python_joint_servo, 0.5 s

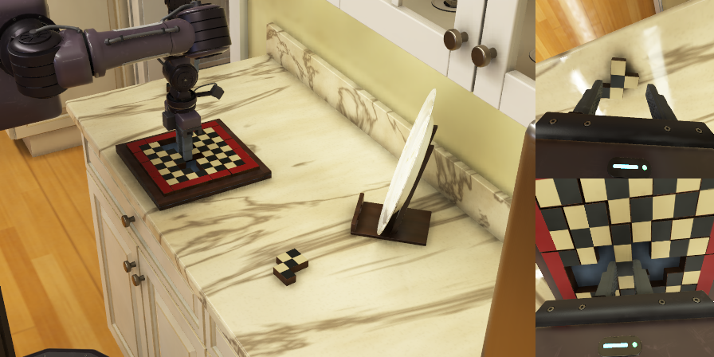R joints 94 9 -118 94 -62 2 -5, 425 -6 34, 0 0 -100, -1 -100 0, 22. L joints 88 41 -109 57 -71 10 -7, 587 368 54, 0 0 -100, 91 -42 0, 63. Torso joints 859. Base. Camera -223 -1596 1096, 40 73 -55, 88 -48 0
right.servo_j([1.642, 0.161, -2.061, 1.646, -1.089, 0.031, -0.082])
right.gripper.move(0.022)
left.servo_j([1.537, 0.712, -1.908, 0.998, -1.245, 0.171, -0.117])
left.gripper.move(0.063)
torso.move(0.859)
base.move(0.000, 0.000, 0.000)

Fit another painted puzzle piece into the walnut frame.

right.servo_j([1.642, 0.161, -2.060, 1.647, -1.090, 0.032, -0.081])
right.gripper.move(0.037)
left.servo_j([1.478, 0.679, -1.913, 0.948, -1.199, 0.163, -0.116])
left.gripper.move(0.036)
